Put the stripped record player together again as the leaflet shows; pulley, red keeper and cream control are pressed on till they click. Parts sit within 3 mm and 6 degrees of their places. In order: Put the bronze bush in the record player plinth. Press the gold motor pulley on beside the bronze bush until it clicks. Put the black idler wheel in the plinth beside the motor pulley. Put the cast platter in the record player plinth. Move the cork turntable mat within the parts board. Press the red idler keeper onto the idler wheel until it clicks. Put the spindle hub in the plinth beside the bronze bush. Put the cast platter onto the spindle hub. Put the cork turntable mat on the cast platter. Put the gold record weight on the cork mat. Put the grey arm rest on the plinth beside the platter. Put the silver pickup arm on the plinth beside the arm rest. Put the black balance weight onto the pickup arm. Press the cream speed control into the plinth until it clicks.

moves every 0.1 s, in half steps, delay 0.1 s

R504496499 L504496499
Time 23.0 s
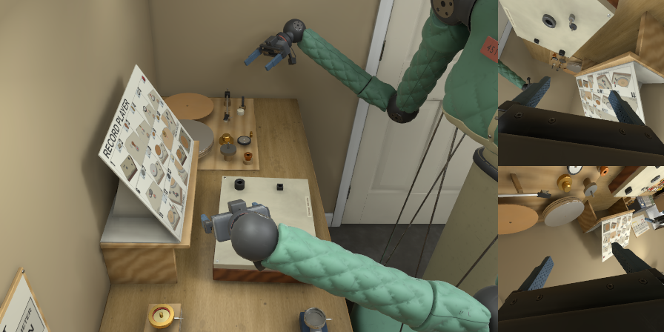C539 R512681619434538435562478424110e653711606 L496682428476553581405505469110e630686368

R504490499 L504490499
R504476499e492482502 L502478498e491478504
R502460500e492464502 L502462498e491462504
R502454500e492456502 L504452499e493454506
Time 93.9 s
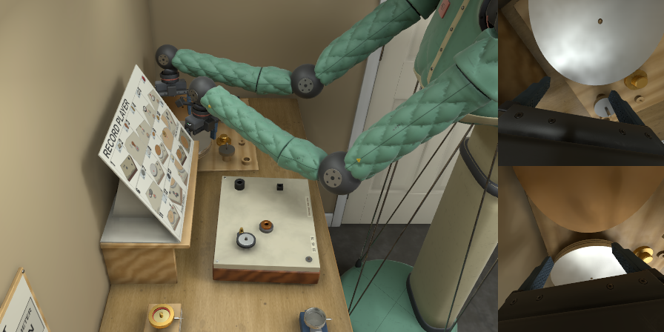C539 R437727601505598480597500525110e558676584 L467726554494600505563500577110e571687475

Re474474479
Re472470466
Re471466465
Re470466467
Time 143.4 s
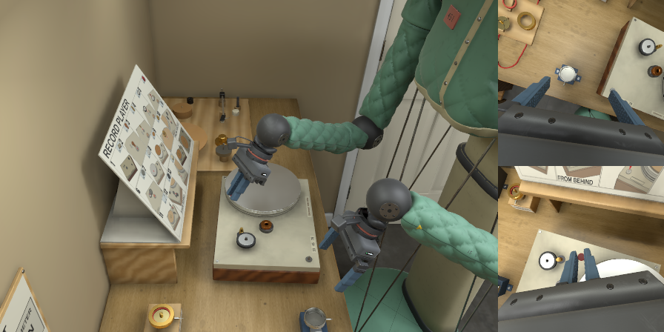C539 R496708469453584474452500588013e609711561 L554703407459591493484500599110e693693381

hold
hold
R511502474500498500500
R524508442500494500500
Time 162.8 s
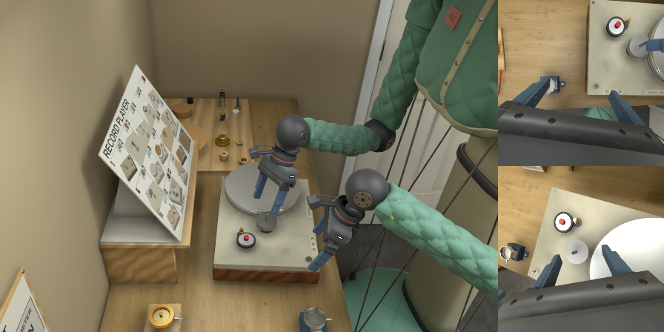C539 R519711468473592471451514586079e619713561 L546705424463593505523504597110e678692374

R495496586497552481504 L475504560497534495500
R495498581497552481500 L475504560497536495500
R495498570494552480504 L475504560498536496500
R495496565494552480500 L476502558498536496500e436506506
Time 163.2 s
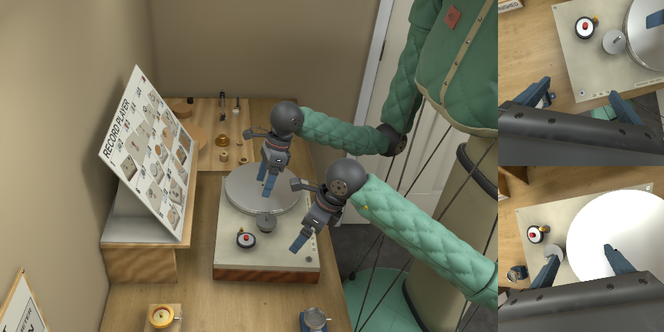C539 R517711485477595478491521597087e628714555 L540707437469594512547505588110e664692373

R497498564497550481504 L477504557497536495500e433506510
R496498567497550481500e491498496 L476504558497536495500e431502511
R495498568496552479504e485498501 L475502560495536496500
R495498568497550481500e490496485 L476504562495534496500
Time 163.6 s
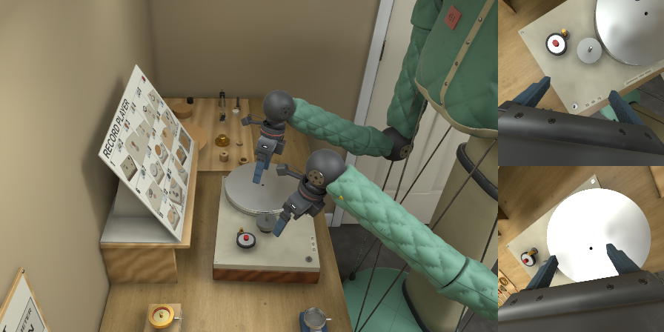C539 R516711501485597482538522590095e631713549 L534708451478596517572504569110e646693376

R497498564497550481504e484500499 L475506560498534496500
R497498569496552479500e482500500 L476508558498534496500
R495498573495548482504e482500505 L479510551498532496500
R497498555495536487500e467504567 L485506537498524496500
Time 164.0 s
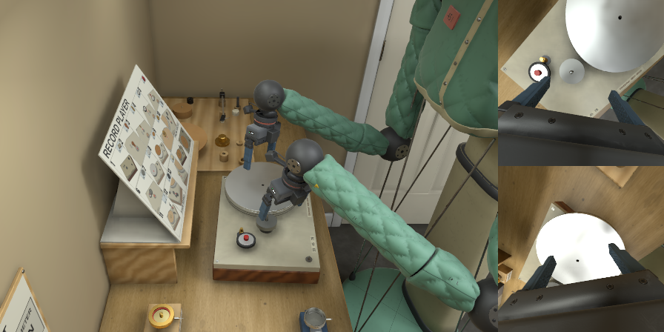C539 R515711514492598484569517571103e630713549 L528710462485597520586503550110e636693379

R500500534498524492500e457504612 L493504522499514498500
R501502529501518493500e460500602 L496502518499512498500
R501502524498518492500e467496576 L496502518499512498500
R500500522496518493500e474496554 L495502516499512498500
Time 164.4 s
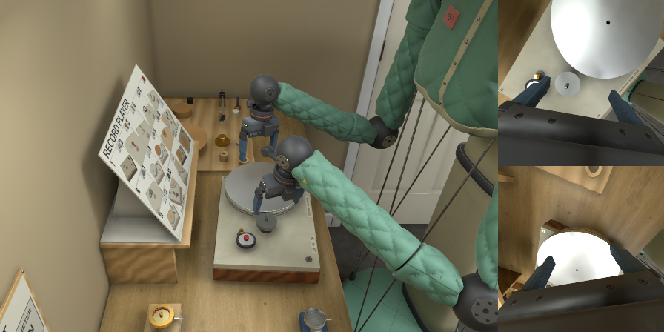C539 R514712522496599484582513556103e624714567 L526712467489597521592502539110e629693381

R500502522498522492507e477494548 L496504513499512498500
R499510525496532488500e480494544 L496508513499516498500
R500514527496540484500e484494535 L497512513499518498500
R501514520497536486500e489498519 L500510509497518499500
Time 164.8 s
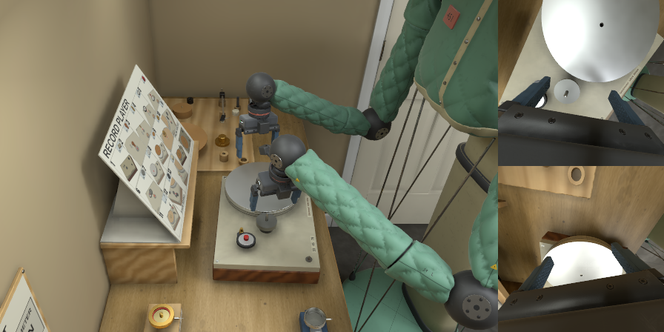C539 R514714527500598482593507537110e620713578 L525714470493598521596501529110e624692382

R503510510497526490500e493500504 L501506506497514499500
R505506504497516495500e495500498 L502504504500508500500
R503500501498508496500 L502502504500506500500
L503500501
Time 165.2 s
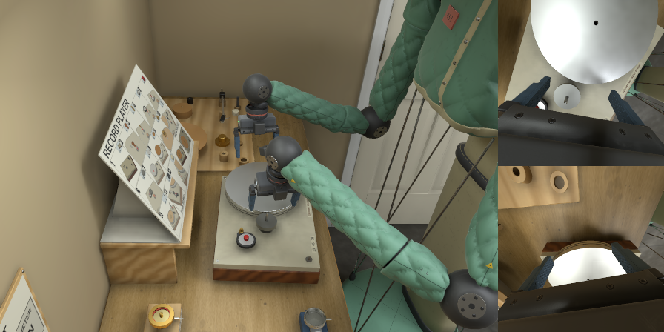C539 R514716529504598480598501520110e620713581 L525716471495598521598500520110e622691382

R503500501500502500500
R503500501
hold
hold
R500512500 L502512504499502498500
